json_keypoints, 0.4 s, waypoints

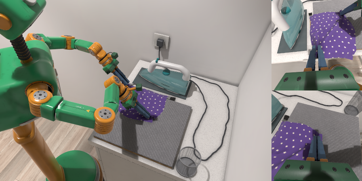R 465 -203 43, 55 -38 -75, -57 -82 0, 2. L 447 24 49, 49 -51 -71, -72 -69 0, 7. Camera 199 -732 853, 25 63 -74, 93 -37 0
{"right": {"points": [399.5, -157.6, 132.6, 471.5, -193.9, 43.0, 459.3, -211.7, 43.0]}, "left": {"points": [387.4, 84.9, 133.5, 436.9, 14.7, 48.7, 456.2, 33.3, 48.8]}}

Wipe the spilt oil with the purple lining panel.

{"right": {"points": [387.6, -188.2, 131.9, 458.9, -225.9, 42.5, 447.6, -242.4, 42.6]}, "left": {"points": [366.5, 53.0, 141.1, 415.8, -17.5, 56.4, 435.2, 1.0, 56.4]}}
